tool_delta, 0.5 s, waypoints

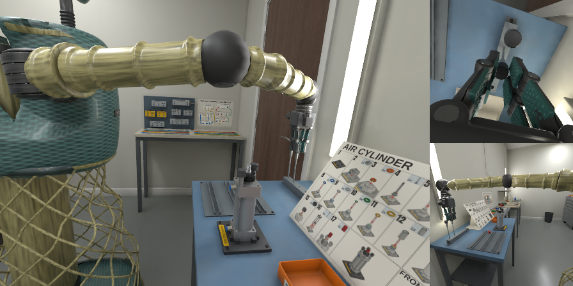R 358 181 795, -1 100 0, 99 0 13, 18. Base. Camera 376, 1 22 97, 100 -6 0

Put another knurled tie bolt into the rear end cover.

R499506487500500500492 B500500500
